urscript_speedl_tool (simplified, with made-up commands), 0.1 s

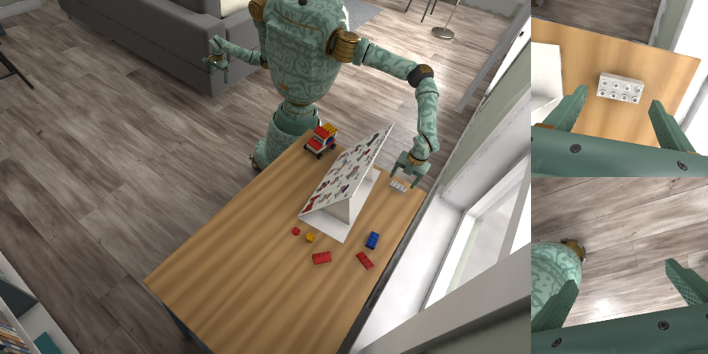R -219 1060 1624, -1 100 0, -76 0 66, 110. L 615 941 777, 1 100 0, 78 0 -63, 78. Base. Camera 1741, 4 78 63, 100 -6 0

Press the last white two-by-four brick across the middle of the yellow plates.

right: speedl(in_tool([0.000, 0.000, 0.000, 0.00, 0.00, 0.00]), a=5)
right: rq_move(0)
left: speedl(in_tool([0.000, 0.008, 0.088, 0.00, 0.00, 0.00]), a=5)
left: rq_move(75)
set_base([0.000, 0.000, 0.00])
